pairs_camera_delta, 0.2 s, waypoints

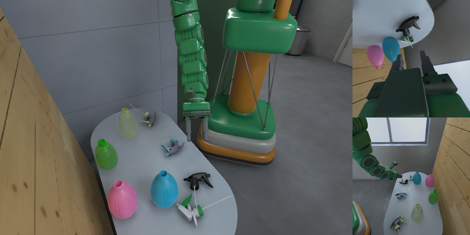R 73 70 687, 1 97 -23, 100 -4 -9, 47. Camera 619, 0 -80 -60

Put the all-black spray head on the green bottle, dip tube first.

position x=-7 y=+40 z=+18 rotation rx=+0.1 ry=-1.6 rz=+4.6
